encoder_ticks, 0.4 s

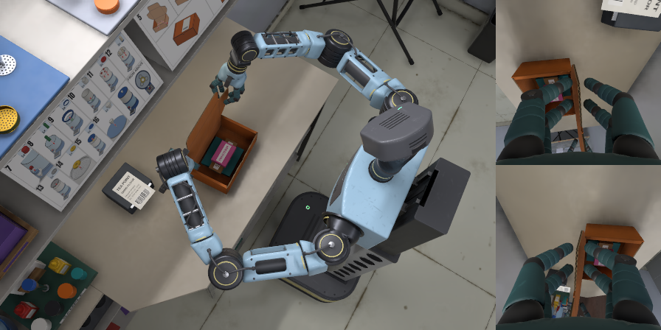R joints 83 28 -65 79 85 -92 -135, 571 -80 175, 13 30 -94, -99 -4 -15, 15, tips 19 -15 131, 19 16 131, -19 16 131, -19 -16 131. L joints 80 43 -62 85 88 -93 -142, 566 189 173, 15 -29 -95, 99 -1 16, 15, tips 18 15 131, 19 -16 131, -19 -16 131, -19 16 131. Torso joints 678. Base. Camera 225 529 1491, 12 -31 -94, -88 -48 5
2989,2364,1311,2946,3011,1007,514,15,19,-15,131,19,16,131,-19,16,131,-19,-16,131,2957,2541,1348,3011,3050,990,428,15,18,15,131,19,-16,131,-19,-16,131,-19,16,131,678,0,0,2048

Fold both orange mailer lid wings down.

2989,2364,1311,2946,3011,1008,515,0,19,-7,131,19,8,131,-19,8,131,-19,-8,131,2957,2541,1347,3012,3050,990,429,0,18,7,131,19,-8,131,-19,-8,131,-19,9,131,678,0,0,2048
